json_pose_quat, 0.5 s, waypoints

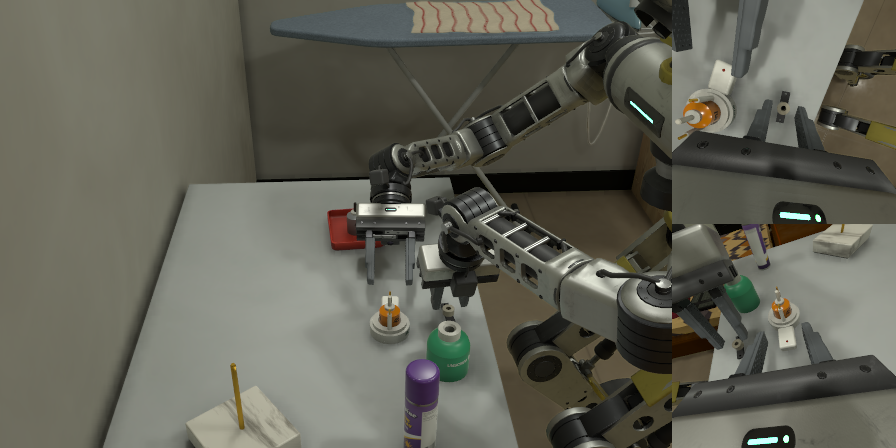R 494 33 52, 16 87 -47, 98 -18 0, 49. L 410 84 35, 0 -33 -94, -100 -1 0, 33. Base. Camera 662 963 769, -8 -83 -55, -99 11 -3
{"right": {"position": [0.494, 0.033, 0.052], "rotation": [0.330, -0.658, -0.549, -0.396], "gripper": 0.049}, "left": {"position": [0.410, 0.084, 0.035], "rotation": [0.119, 0.700, -0.694, 0.121], "gripper": 0.033}, "base": [0.000, 0.000, 0.000]}

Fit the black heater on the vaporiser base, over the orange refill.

{"right": {"position": [0.498, 0.055, 0.020], "rotation": [0.329, -0.658, -0.549, -0.397]}, "left": {"position": [0.410, 0.083, 0.019], "rotation": [0.120, 0.697, -0.697, 0.120], "gripper": 0.030}}
